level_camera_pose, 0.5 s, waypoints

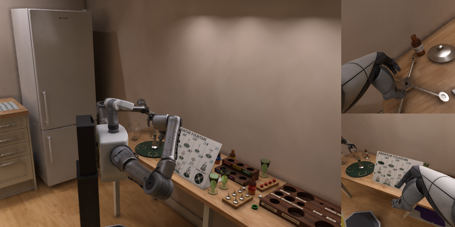R -18 659 1538, -28 90 33, 77 1 64, 22, tips 14 24 134, 16 78 135, 7 47 79, -11 43 71. L -138 898 2505, 0 100 0, -76 0 -65, 57, tips 13 -14 134, 25 -88 136, 7 -88 135, -11 -43 72. Base. Camera 1782, 1 30 95, 100 -3 0
R495665635472590533577501564022t500500500i500500500m500500500r500500500 L466725876500600500424500435057t500500500i500500500m500500500r500500500 B500500500

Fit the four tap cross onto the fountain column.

R495665634472590533577501564022i500499500 L466738877500600500424500435057
